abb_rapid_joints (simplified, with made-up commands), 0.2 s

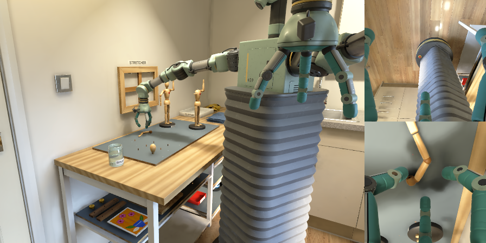R joints 75 67 -118 37 -77 72 -147, 387 -712 71, 0 0 -100, 0 -100 0, 55, tips 0 -36 146, 31 18 146, -31 18 146. L joints 121 67 -104 88 -127 132 -52, 455 472 406, 0 1 -100, 91 -42 -1, 142, tips 0 82 147, 71 -41 147, -71 -41 147. Torso joints 484. Base. Camera 833 756 475, -43 -87 -24, -90 44 0
T_ROB_R: MoveAbsJ [74.6,66.8,-118.3,37.1,-77.0,71.7,-146.9], v10, fine, tool0;
T_ROB_R: g_MoveTo 55.2;
T_ROB_R: Set_thumb [0.0,-35.9,146.5];
T_ROB_R: Set_index [31.0,17.5,146.4];
T_ROB_R: Set_middle [-30.5,17.7,146.2];
T_ROB_L: MoveAbsJ [120.7,66.9,-104.5,88.1,-127.0,131.7,-52.0], v10, fine, tool0;
T_ROB_L: g_MoveTo 142.1;
T_ROB_L: Set_thumb [0.0,82.0,146.6];
T_ROB_L: Set_index [71.1,-41.0,146.5];
T_ROB_L: Set_middle [-71.1,-41.0,146.5];
Set_torso [484.4];
Set_base [0.0,0.0,0.0];

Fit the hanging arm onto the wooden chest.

T_ROB_R: MoveAbsJ [71.1,65.1,-117.0,33.8,-74.6,70.6,-150.5], v80, fine, tool0;
T_ROB_R: g_MoveTo 54.9;
T_ROB_R: Set_thumb [0.0,-36.2,145.9];
T_ROB_R: Set_index [30.6,17.3,146.3];
T_ROB_R: Set_middle [-30.8,18.1,146.2];
T_ROB_L: MoveAbsJ [120.8,66.9,-104.5,88.2,-127.0,131.8,-52.0], v10, fine, tool0;
Set_base [0.0,-0.2,0.0];
